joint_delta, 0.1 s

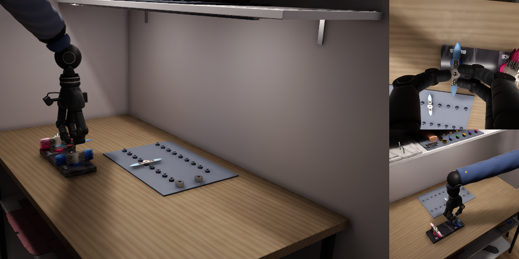R joints -6 129 0 119 -67 29 72, 536 -596 94, -4 -5 -100, 58 81 -6, 10, tips 0 -17 159, 15 15 160, -15 15 160. Torso joints 415. Base. Camera -592 -1293 534, 92 26 -29, 28 -96 3

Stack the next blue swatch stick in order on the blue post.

R498497499501502496501490t500503498i500497498m500497498 B500500500
